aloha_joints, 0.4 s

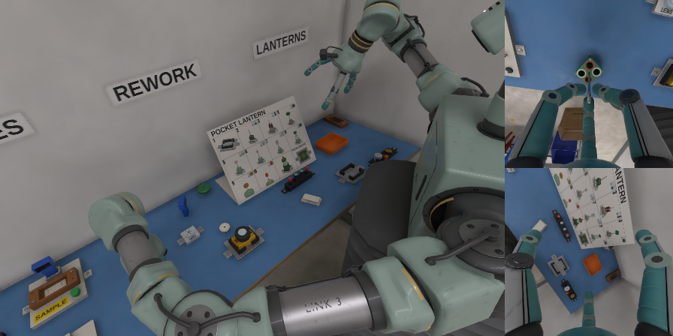R joints 118 59 -72 136 -131 138 -83, 386 -279 390, 49 -9 -87, 23 -95 23, 142, tips 0 -82 147, 71 41 147, -71 41 147. L joints 80 42 -72 66 -142 119 -92, 601 361 135, 0 0 -100, 28 -96 0, 13, tips 0 15 147, 12 -7 147, -13 -8 147. Torso joints 362. Base. Camera 190 499 717, 43 -65 -63, -87 -48 -10
[1.400, 0.728, -1.262, 1.149, -2.476, 2.082, -1.605, 0.09, 0.000, 0.015, 0.147, 0.012, -0.007, 0.147, -0.013, -0.008, 0.147, 2.067, 1.030, -1.249, 2.367, -2.291, 2.400, -1.449, 1.00, 0.000, -0.082, 0.147, 0.071, 0.041, 0.147, -0.071, 0.041, 0.147, 0.362, 0.000, 0.000, 0.000]

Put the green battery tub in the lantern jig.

[1.378, 0.725, -1.253, 1.143, -2.479, 2.063, -1.591, 0.00, 0.000, 0.007, 0.147, 0.004, -0.002, 0.147, -0.005, -0.003, 0.147, 2.067, 1.030, -1.249, 2.367, -2.291, 2.400, -1.449, 1.00, 0.000, -0.082, 0.147, 0.071, 0.041, 0.147, -0.071, 0.041, 0.147, 0.362, 0.000, 0.000, 0.000]
